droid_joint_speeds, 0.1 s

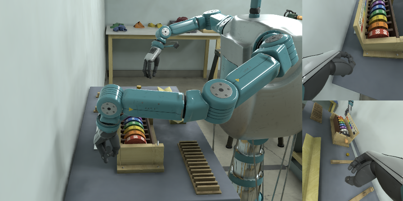R joints 50 95 -58 113 111 -45 -39, 387 -396 153, 0 0 -100, 69 72 0, 20, tips 15 29 125, 24 65 126, 6 64 126. L joints 68 39 -52 53 78 -84 -36, 552 355 88, -34 15 -93, -65 68 35, 0, tips 32 -78 94, 29 -110 121, 5 -40 64. Torso joints 361. Base. Camera 530 1236 601, -8 -94 -34, -100 8 3

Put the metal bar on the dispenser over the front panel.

[0.00, 0.01, 0.01, 0.03, -0.03, 0.00, 0.04, 0.79, 0.000, 0.000, 0.000, 0.000, 0.000, 0.000, 0.000, 0.000, 0.000, 0.04, -0.41, -0.06, -0.17, -0.13, 0.09, 0.17, 1.00, 0.000, 0.000, 0.000, 0.000, 0.000, 0.000, 0.000, 0.000, 0.000, 0.000, 0.000, 0.000, 0.00]
